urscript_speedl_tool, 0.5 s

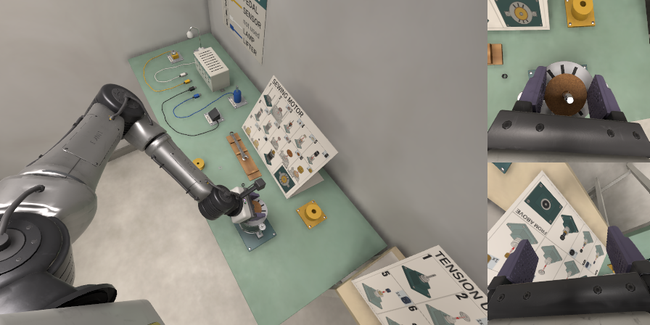R 479 623 -311, 12 98 13, -99 13 -2, 94. L 39 710 230, 65 74 17, 26 0 -97, 56. Base. Head 45 61. Camera 1731, 0 88 48, 100 0 0

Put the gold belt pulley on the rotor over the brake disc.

speedl(in_tool([0.000, 0.000, 0.000, 0.00, 0.00, 0.00]), a=5) # right
rq_move(0) # right
speedl(in_tool([0.005, 0.000, -0.006, 0.00, 0.00, 0.00]), a=5) # left
rq_move(73) # left
set_base([0.000, 0.000, 0.000])
set_head([0.00, 0.00])
